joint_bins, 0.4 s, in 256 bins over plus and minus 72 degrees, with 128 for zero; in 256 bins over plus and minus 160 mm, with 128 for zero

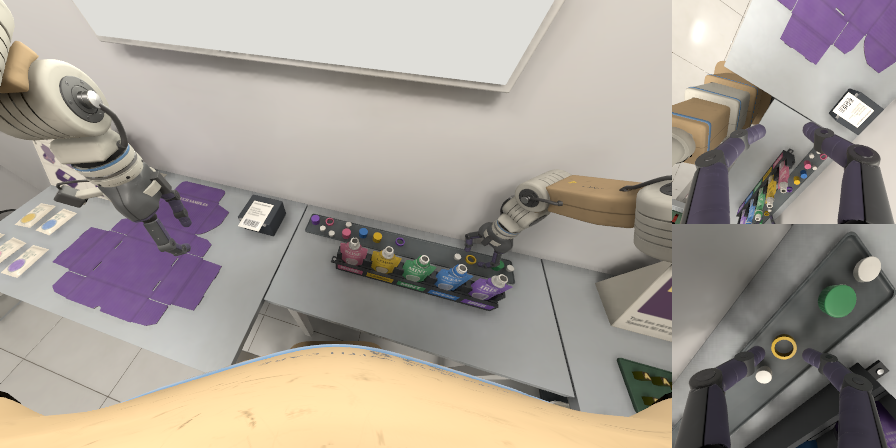R joints 74 40 -118 55 -51 10 -92, 416 -446 35, -1 0 -100, -91 -41 0, 40, tips 0 -29 146, 0 28 147. L joints 121 45 -103 129 -83 23 12, 308 277 340, 0 0 -100, 95 32 0, 40, tips 0 29 146, 0 -28 146. Torso joints 626. Base. Head 0 55. Camera 89 0 685, 57 0 -82, 0 -100 0

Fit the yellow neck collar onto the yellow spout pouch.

124 125 127 121 131 130 127 81 128 128 128 128 128 128 128 128 128 128 128 128 128 81 128 128 128 128 128 128 128 128 128 128 128 128
